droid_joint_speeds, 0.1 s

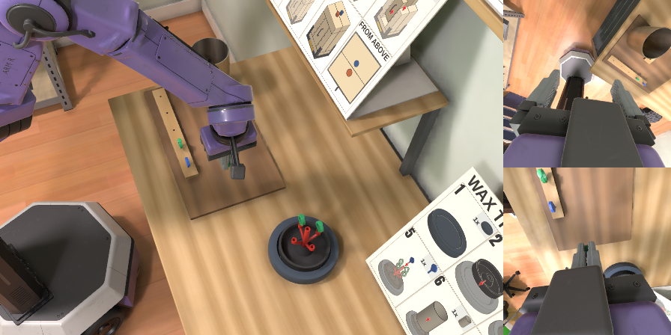R joints 163 21 -40 114 18 -49 -102, 363 -489 122, 6 14 -99, 92 -39 0, 7. L joints 128 5 75 76 94 110 -149, 461 -52 309, 0 0 -100, 0 -100 0, 94. Torso joints 730. Base. Camera -30 -946 1010, 39 39 -84, 71 -71 0

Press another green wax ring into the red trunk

[-0.19, 0.36, -0.30, -0.78, 0.20, -0.52, -0.25, 1.00, 0.00, 0.00, 0.00, 0.01, 0.00, -0.01, 0.01, 0.00, 0.004, 0.000, 0.000, 0.00]
